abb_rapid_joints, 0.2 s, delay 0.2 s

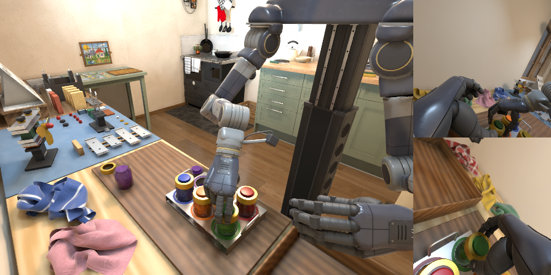R joints 9 40 -65 87 22 -68 23, 483 82 105, 2 1 -100, 79 61 2, 50, tips 15 15 124, 24 80 125, 6 79 125, -10 42 56, -22 42 51. L joints 88 22 -55 91 100 -84 -15, 435 252 236, 7 -92 -38, -95 6 -32, 76, tips 15 -1 124, 21 -93 126, 4 -92 125, -12 -92 121, -28 -94 108. Torso joints 640. Base. Camera 756 375 524, -52 -72 -47, -81 59 0
T_ROB_R: MoveAbsJ [9.1,39.6,-64.7,87.4,22.1,-67.9,22.7], vmax, fine, tool0;
T_ROB_R: g_MoveTo 49.5;
T_ROB_R: Set_thumb [14.9,15.1,124.3];
T_ROB_R: Set_index [24.0,80.2,125.4];
T_ROB_R: Set_middle [5.7,79.1,125.0];
T_ROB_R: Set_ring [-9.8,42.5,55.8];
T_ROB_R: Set_little [-21.9,41.7,50.9];
T_ROB_L: MoveAbsJ [88.2,21.9,-54.6,91.4,100.1,-84.0,-14.5], vmax, fine, tool0;
T_ROB_L: g_MoveTo 76.3;
T_ROB_L: Set_thumb [15.2,-1.0,124.0];
T_ROB_L: Set_index [20.9,-92.5,125.6];
T_ROB_L: Set_middle [4.0,-92.1,125.2];
T_ROB_L: Set_ring [-12.0,-92.2,121.3];
T_ROB_L: Set_little [-27.5,-93.9,107.5];
Set_torso [640.0];
Set_base [0.0,0.0,0.0];

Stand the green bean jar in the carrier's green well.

T_ROB_R: MoveAbsJ [9.0,39.7,-64.7,87.4,22.3,-68.1,22.6], vmax, fine, tool0;
T_ROB_R: g_MoveTo 54.2;
T_ROB_R: Set_thumb [14.9,11.7,124.4];
T_ROB_R: Set_index [23.9,83.3,125.5];
T_ROB_R: Set_middle [5.7,82.1,125.1];
T_ROB_R: Set_ring [-9.9,41.9,56.1];
T_ROB_R: Set_little [-21.6,41.7,50.9];
T_ROB_L: g_MoveTo 76.8;
T_ROB_L: Set_thumb [15.2,-0.5,124.1];
T_ROB_L: Set_index [20.9,-93.3,125.2];
T_ROB_L: Set_middle [4.0,-92.3,125.2];
T_ROB_L: Set_ring [-12.0,-91.9,121.4];
T_ROB_L: Set_little [-27.9,-94.7,106.8];
Set_base [-0.1,-0.2,0.0];
